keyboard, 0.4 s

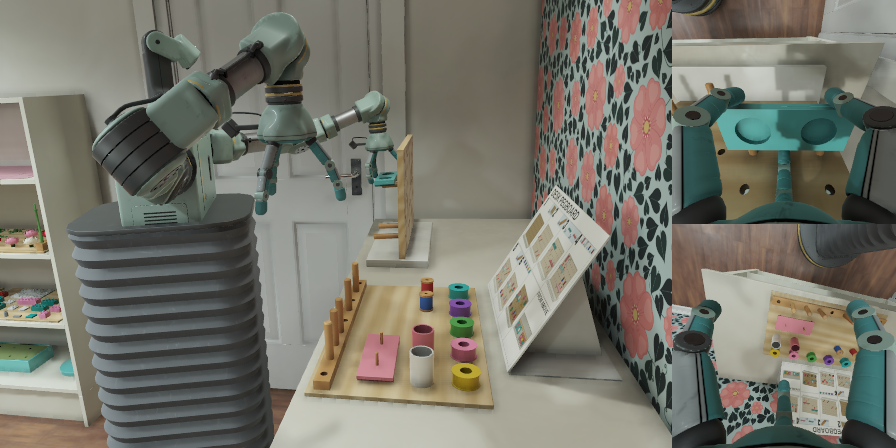R -83 179 849, 0 100 0, 49 0 87, 142, tips 0 -82 147, 71 41 147, -71 41 147. L 141 319 1750, 6 100 -2, -31 4 95, 102, tips 0 58 146, 50 -28 147, -54 -31 147. Base. Camera 530, -1 26 96, 100 5 0

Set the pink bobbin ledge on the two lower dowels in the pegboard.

L> a3 r8 w1 k3 l14 x2 index 0 -1 0 middle 1 1 0
